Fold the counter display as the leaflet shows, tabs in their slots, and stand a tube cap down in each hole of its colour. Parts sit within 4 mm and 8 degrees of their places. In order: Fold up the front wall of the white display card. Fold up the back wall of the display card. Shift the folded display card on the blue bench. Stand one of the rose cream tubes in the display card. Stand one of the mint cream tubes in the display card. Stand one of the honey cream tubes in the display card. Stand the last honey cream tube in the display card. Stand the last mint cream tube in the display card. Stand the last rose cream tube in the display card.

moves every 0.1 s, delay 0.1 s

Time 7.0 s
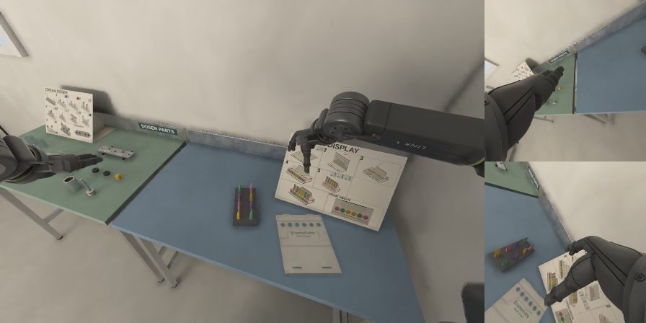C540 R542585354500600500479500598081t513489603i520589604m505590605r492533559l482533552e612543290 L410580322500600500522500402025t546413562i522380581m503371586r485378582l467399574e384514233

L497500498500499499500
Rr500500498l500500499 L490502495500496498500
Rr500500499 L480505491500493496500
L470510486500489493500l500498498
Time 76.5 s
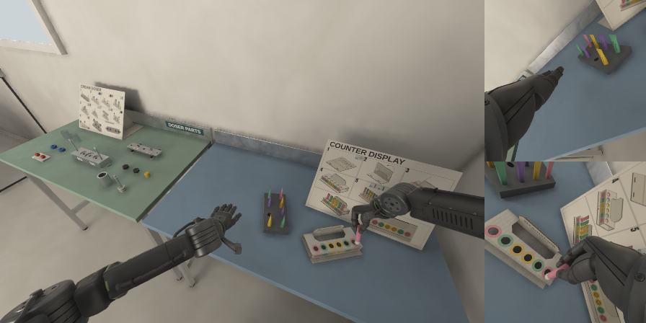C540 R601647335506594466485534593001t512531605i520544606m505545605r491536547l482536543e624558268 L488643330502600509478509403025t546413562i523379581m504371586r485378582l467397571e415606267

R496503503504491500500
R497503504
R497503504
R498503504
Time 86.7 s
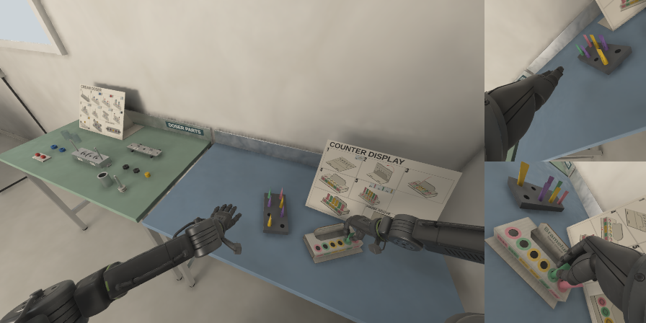C540 R595655332501600501464500593001t513531604i520544605m505546605r491536547l482535543e625558263 L488643330502600509478509403025t546413562i523379581m504371586r485378582l467397571e415606267

hold
hold
Rt502511497i499494498
Rt502512496i498493498m500495498
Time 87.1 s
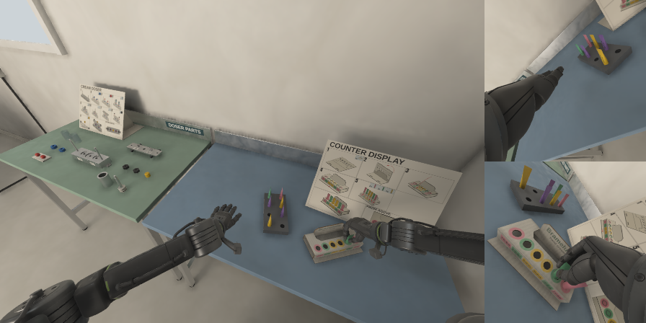C540 R594656331499600503463497593001t513531604i520544605m505546605r491536547l482535543e625558263 L488643330502600509478509403025t546413562i523379581m504371586r485378582l467397571e415606267

Rt502513495
Rt501506498i499497499m500497499
R500501499t500499500i500501500m500499500
R500502499m500501500
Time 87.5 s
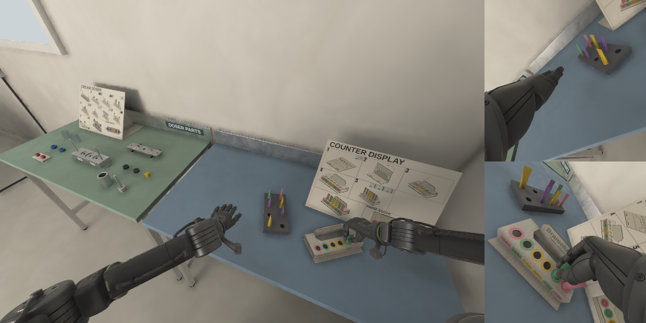C540 R594656331499600503463497593001t513531604i520543606m505546605r491536547l482535543e625558263 L488643330502600509478509403025t546413562i523379581m504371586r485378582l467397571e415606267

Rt500498500i500502500m500502500
Rt500498500i500503500m500503500
Rt500497500i500504500m500503500
R499492499t500491500i500512500m500509500r500500502l500499503
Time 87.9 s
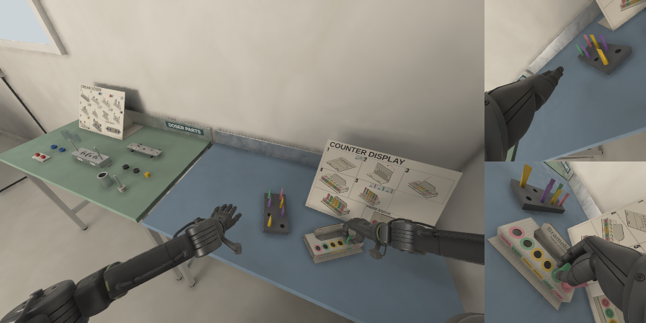C540 R594657331499600502463498593006t513528604i520546605m505549605r491536547l482535543e625559263 L488643330502600509478509403025t546413562i523379581m504371586r485378582l467397571e415606267

R499479499t500493500i500511500r500499503
R495465501r500498506l501498505
R489455505l500500503
R476458513500495500500r500500503
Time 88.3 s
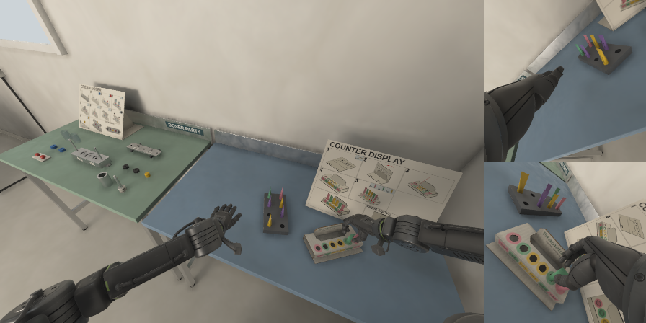C540 R594650332500600503463497593023t513521604i520557605m505557605r491534551l482533547e626556260 L488643330502600509478509403025t546413562i523379581m504371586r485378582l467397571e415606267

R464468522500487500500r500500503l500500501
R456482529500478500500l500500501
R453492532499471500500
R454497533499468500500l501500501
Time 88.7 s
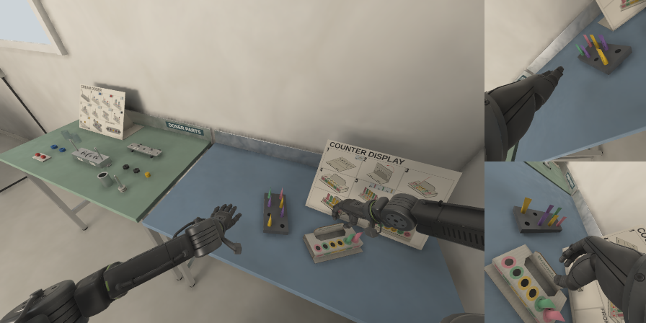C540 R583640339500600502450498586024t513521604i520557605m505557605r491534555l481534548e626556262 L488643331502600509478509403025t546413562i523379581m504371586r485378582l467397571e415606267

R455498533500466500500
R455498532500466500500
R455498532500465500500
R455498532500465500500l500499501e466523550
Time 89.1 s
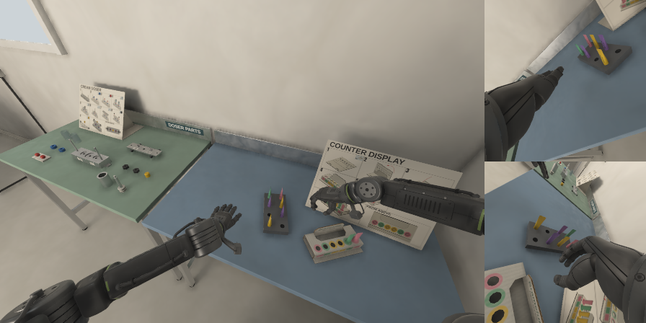C540 R569640350500600500422499562024t513521604i520557605m505557605r491534555l482534549e620563276 L488643330502600509478509403025t546413562i523379581m504371586r485378582l467397571e415606267

R455498532500465499500e461521550
R454500533501467500500e454520551
R453504534501470500500
R456509531501476500500
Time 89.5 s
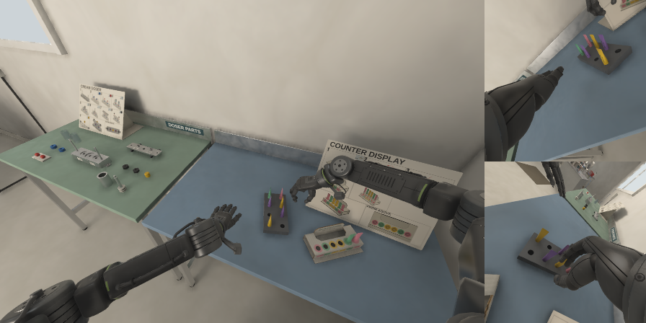C540 R554640361500600500404500528024t513521604i520557605m505557605r491534555l482533550e608571292 L488643330502600509478509403025t546413562i523379581m504371586r485378582l467397571e415606267

R464513524
R475512516
R487509508501498499500
R494505503
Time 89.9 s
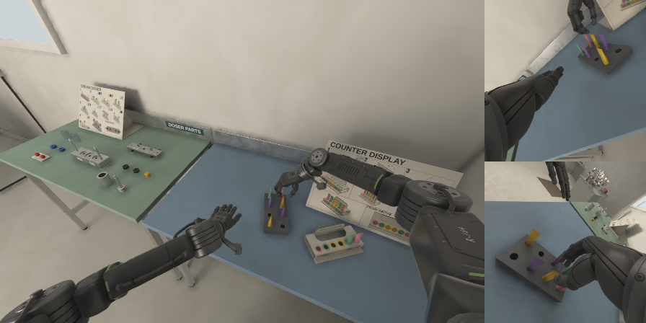C540 R543644369500600500401500511024t513521604i520557605m505557605r491534555l482533550e593577303 L488643330502600509478509403025t546413562i523379581m504371586r485378582l467397571e416606266

hold
hold
hold
hold
R499505499t500505500i500494500m500496500
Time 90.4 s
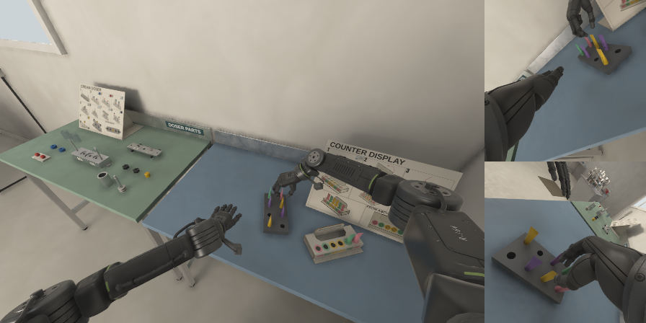C540 R542645370500600500401500511024t513521604i520557605m505557605r491534555l482533550e591578305 L488643330502600509478509403025t546413562i523379581m504371586r485378582l467397571e415606267

R500512499
R500519499i500494500m500496500
R501522500500500500500t500504500i500494500m500495500
R500522499t500504500i500494500
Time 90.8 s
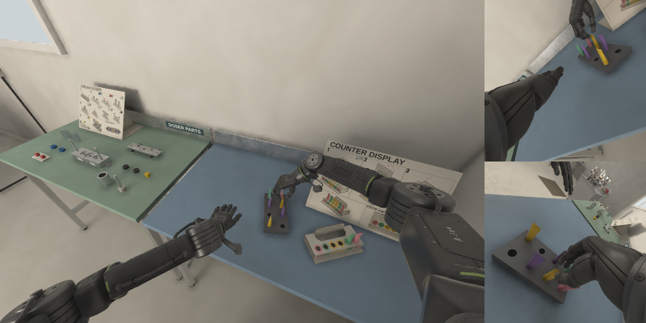C540 R543650370500600500401500511014t513526604i520551606m505553605r491534555l482533550e589579305 L488643330502600509478509403025t546413562i523379581m504371586r485378582l467397571e415606267

R500518499i500494500m500495500
R499512498t500504500i500494499m500495500
Rt500504500i500495499m500495500
Rt500499500i500498500m500495500
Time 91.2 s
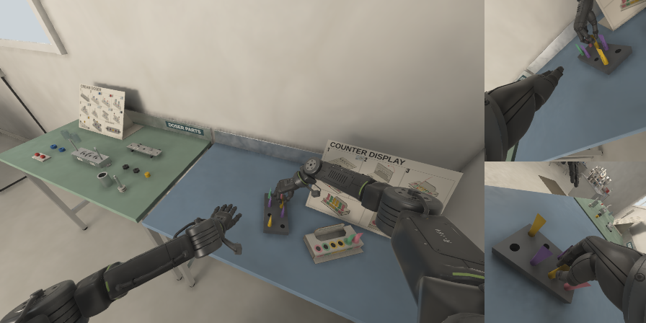C540 R543655371500600500401500510005t513529605i520545606m505548605r491534555l482533550e586583305 L488643330502600509478509403025t546413562i523379581m504371586r485378582l467397571e415606267

R500498499t500503499i499498499m500499499
R500486499t501509497i498496498m500498498r500500499l500500499
R501471498500501500500t501515495i498495497m500497497r500500497l501500498
R506455493499506499500i499494498m500495498e527473495
